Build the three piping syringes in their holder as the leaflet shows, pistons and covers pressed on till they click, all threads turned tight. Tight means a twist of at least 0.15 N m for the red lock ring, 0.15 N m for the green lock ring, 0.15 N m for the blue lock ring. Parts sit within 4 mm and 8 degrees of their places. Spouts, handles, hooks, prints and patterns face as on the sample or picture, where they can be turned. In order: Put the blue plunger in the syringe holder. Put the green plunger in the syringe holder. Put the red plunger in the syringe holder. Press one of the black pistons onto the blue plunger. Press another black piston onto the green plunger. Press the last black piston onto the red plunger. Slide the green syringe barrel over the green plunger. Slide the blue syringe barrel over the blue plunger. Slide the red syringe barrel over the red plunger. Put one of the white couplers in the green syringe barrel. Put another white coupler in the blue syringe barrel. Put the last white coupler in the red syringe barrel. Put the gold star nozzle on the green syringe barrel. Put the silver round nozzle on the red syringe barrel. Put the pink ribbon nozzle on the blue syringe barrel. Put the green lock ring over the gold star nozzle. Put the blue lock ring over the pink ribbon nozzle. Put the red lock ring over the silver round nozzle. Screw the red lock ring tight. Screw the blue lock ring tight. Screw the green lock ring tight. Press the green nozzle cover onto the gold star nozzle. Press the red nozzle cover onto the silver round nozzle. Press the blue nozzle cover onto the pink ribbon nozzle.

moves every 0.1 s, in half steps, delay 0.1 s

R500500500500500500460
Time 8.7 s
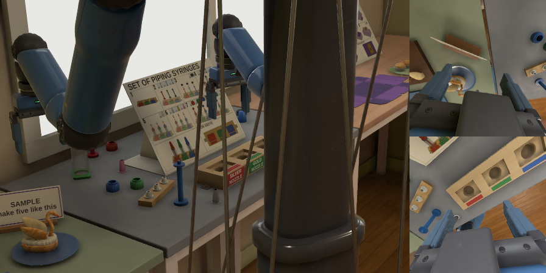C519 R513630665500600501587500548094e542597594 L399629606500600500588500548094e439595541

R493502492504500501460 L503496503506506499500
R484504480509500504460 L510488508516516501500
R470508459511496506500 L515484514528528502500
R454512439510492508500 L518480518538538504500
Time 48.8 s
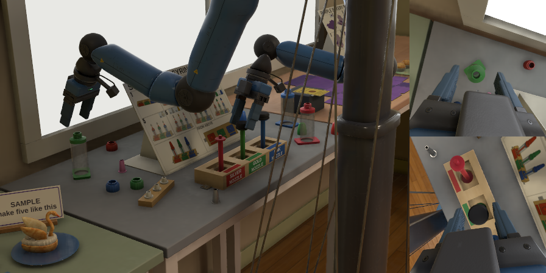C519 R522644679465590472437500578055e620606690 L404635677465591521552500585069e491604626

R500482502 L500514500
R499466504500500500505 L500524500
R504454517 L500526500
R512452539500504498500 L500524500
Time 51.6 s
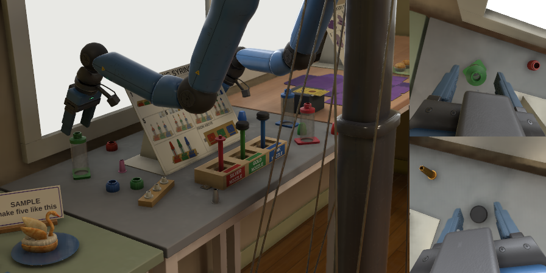C519 R496667798445583510519501598060e569603725 L404641677465591521552500585069e492604625

hold
hold
R500510500
R500520498
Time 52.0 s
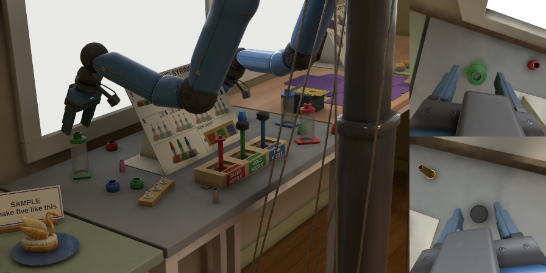C519 R496668797445583511520500598060e569603725 L404641677465591521552500585069e492604625

R503522497
R503518497500498500460
R502510498500500500460
R500502500500500500460
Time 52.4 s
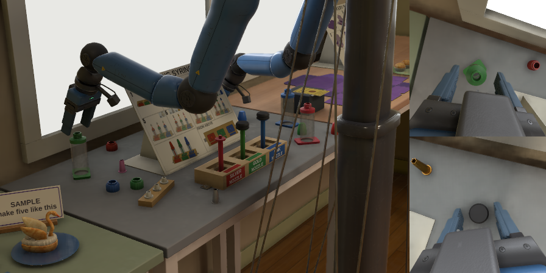C519 R496672797445583511519500598060e569603725 L404641677465591521552500585069e492604625

R500500500
R500500500500500500460
R500500500500500500490
R500496500500500500490
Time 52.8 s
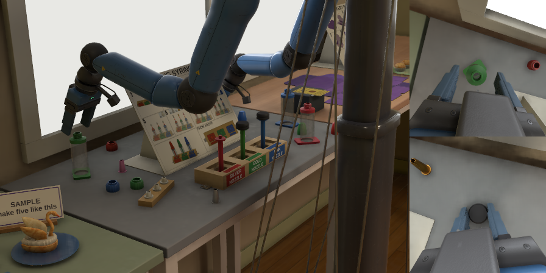C519 R496672797445583511519500598036e569602725 L404641677465591521552500585069e492604625

R500480500500500500490
R500458500
R500422500
R500392498
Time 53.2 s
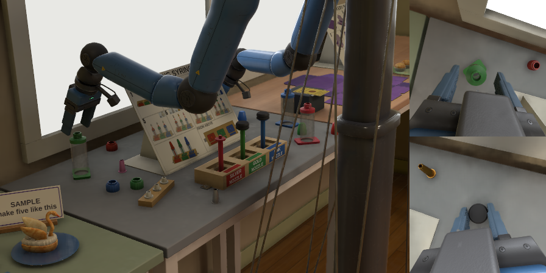C519 R496663797445583511519500598036e570604723 L404641677465591521552500585069e492604625

R503378495500496500500
R507376487500492498500
R514380472501486496500
R524390454499478494500
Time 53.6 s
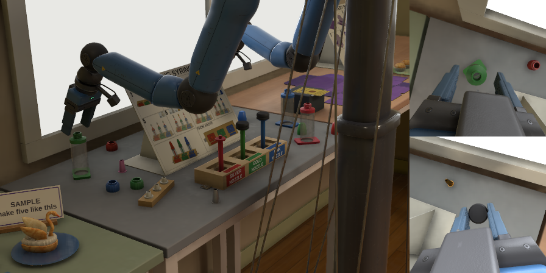C519 R498639795446583509515499599036e571604722 L404641677465591521552500585069e492604625

R538408431500472492500
R548430410500470492500
R556458396499468494500
R559480388501468496500
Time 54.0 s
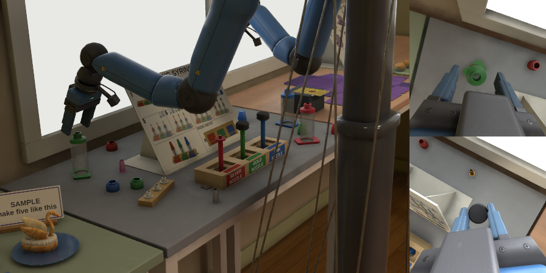C519 R507621779450586500495498600036e573606719 L404641677465591521552500585069e492604625

R560498384504468501500
R556512383505470503500
R549516380503470503500
R542516376502468502500
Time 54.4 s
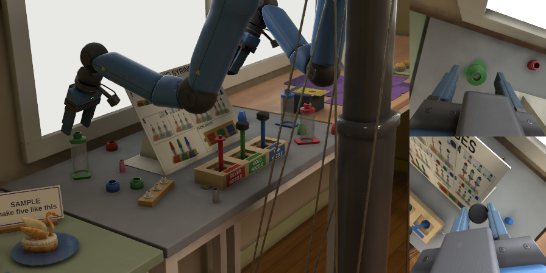C519 R519621753450586492473494596036e583610702 L404641677465591521552500585069e492604625

R530518373500468502500
R520518371496468499500
R508518371493466496500
R496518368491464494500
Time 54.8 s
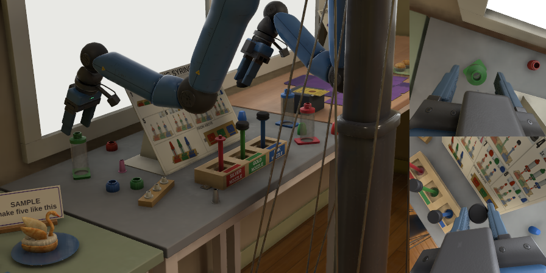C519 R525625726454586480451494587036e596611684 L404641677465591521552500585069e492604625

R484518369491464494500
R473516373493466496500
R464516375492468500500
R457516378493468503500
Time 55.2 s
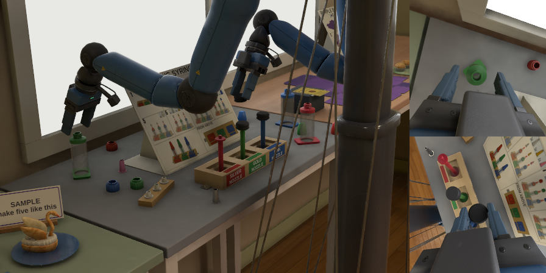C519 R521629697465587465430501572036e605609682 L404641677465591521552500585069e492604625

R455516379495470505500
R455518379492474507500
R455522388492480507500
R458522401495486505500
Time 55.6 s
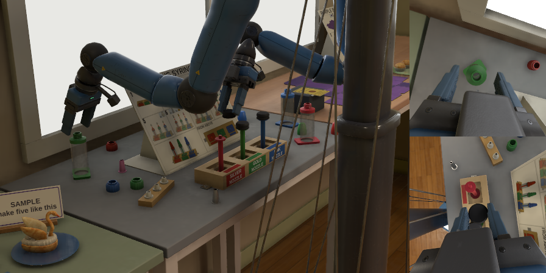C519 R510633669470584454416500555036e602610691 L404641677465591521552500585069e492604625

R473522428
R484522460
R494514482
R499504496500498500500
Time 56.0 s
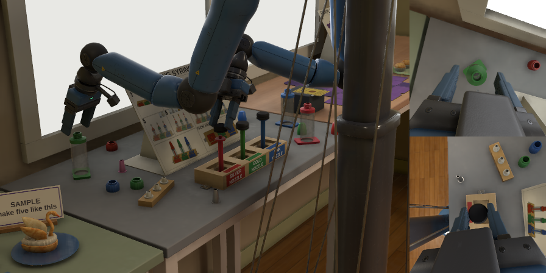C519 R506637658471583452415500552036e599611693 L404641677465591521552500585069e492604625

R500500500
hold
L498502500
R498506498 L500512500
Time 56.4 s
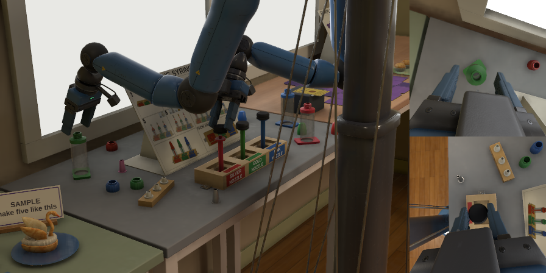C519 R506637658472583452414500552036e599611693 L404641677465591521552500585069e492604625

R498510498 L500526500
R498514500 L502544500500498500500
R500518500 L502554500
R500518500 L502548498
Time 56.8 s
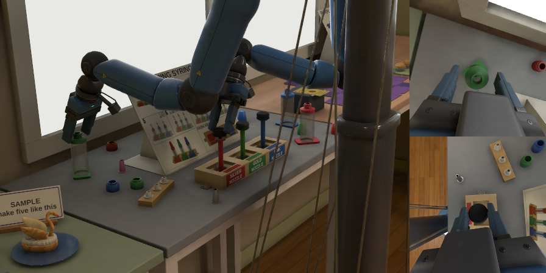C519 R505640658472583452414500551036e599611693 L404648677465591521551500586069e493604625

R500516500 L502532498
R500516500 L500516500
R502522500 L500504500
R502528500
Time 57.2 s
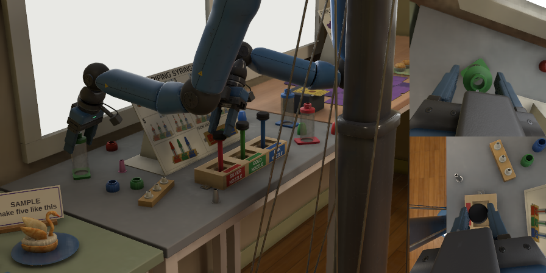C519 R505642658471582451414500551036e600611693 L405654677465591521551500586069e494605624

R500532500
R500532500
hold
hold
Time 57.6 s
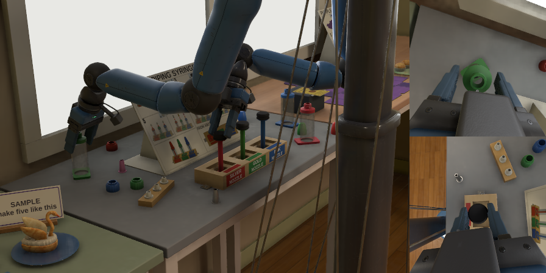C519 R505643658470582450414500551037e600611693 L405654677465591521551500586069e494605624

hold
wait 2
L496500501
R500522500503502497500
L496502501
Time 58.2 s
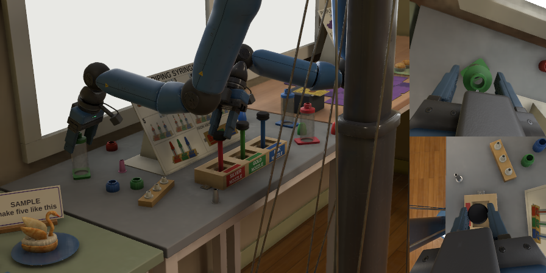C519 R505643658470582451414499551037e601611693 L405654677465591521551500586069e494605624

hold
hold
hold
R500512500
R500504500503500497518 L496502501500500500460
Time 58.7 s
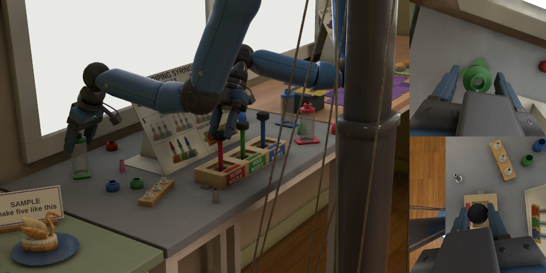C519 R505643658470582451414499552037e601611693 L405654677465591521551500586069e494605624

L498502500500500500460
L500500500500500500460
R502502500
L500498500500500500460
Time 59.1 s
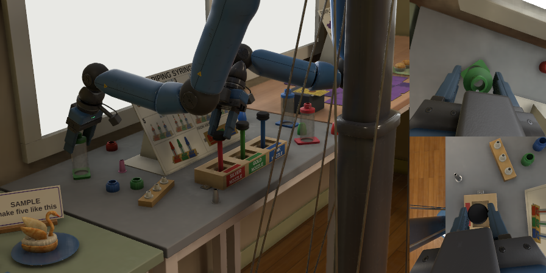C519 R505644658471582452414500552045e600611693 L404654677465591521551500586055e494605624

L500500500500500500460
R500500500 L500500500500500500490
L500500500500500500490
R500498500 L500496500500500500490
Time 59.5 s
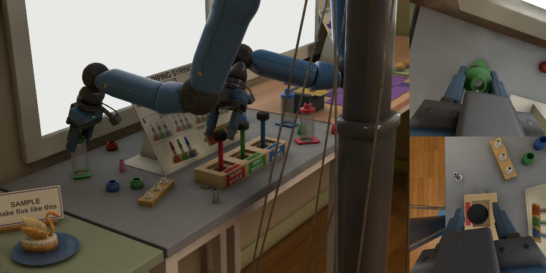C519 R505644658471583452414500552055e600611693 L404654677465591521551500586045e494605624

R500482500 L502480500
R501464504500500500514 L504456499500502500500
R507462526501504496500 L513424495498510500500
R511470554502510492500 L524398491498516500500
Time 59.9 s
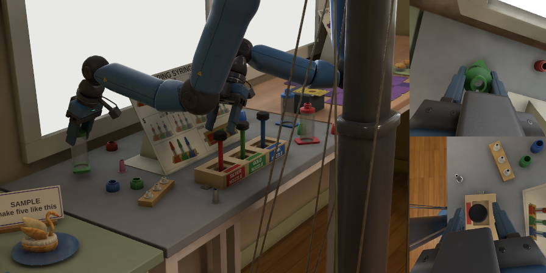C519 R506639659471583452415500552055e600611693 L405647677465591521553500585045e494605624

R516480587502528482500 L549392484498524500500
R520488615503548470500 L571402477498530500500
R521494628504564462500 L591426469498532500500
R522496632509574461500 L608448464498532500500
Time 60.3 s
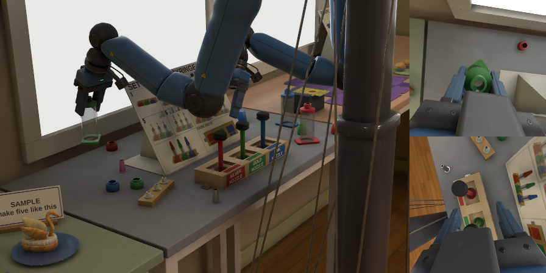C519 R510634684475589463438515577069e597611690 L420624672470591527570502571045e499607621

R524498632511582470500 L618464465500532500500
R524498634513586478500 L623474474500532500500
R524498634514588483500 L624478495500532502500
R523498636516590485500 L623476519502532502500
